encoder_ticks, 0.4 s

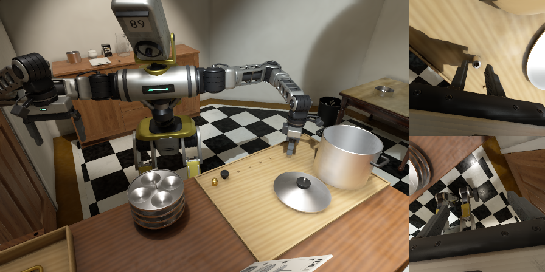R joints 111 67 -79 117 -68 112 -124, 340 -280 258, 0 0 -100, 0 -100 0, 110. L joints 98 115 -104 116 84 -86 64, 233 509 48, 0 0 -100, 88 -48 0, 32. Torso joints 346. Base. Camera 968 60 638, -83 11 -55, 14 99 -2
3309,2807,1147,3380,1278,3324,633,110,3163,3353,869,3373,3005,1071,2771,32,346,0,0,2048

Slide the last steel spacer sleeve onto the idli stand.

3309,2807,1147,3381,1278,3324,633,110,3148,3347,834,3363,2990,1121,2772,32,346,0,0,2048
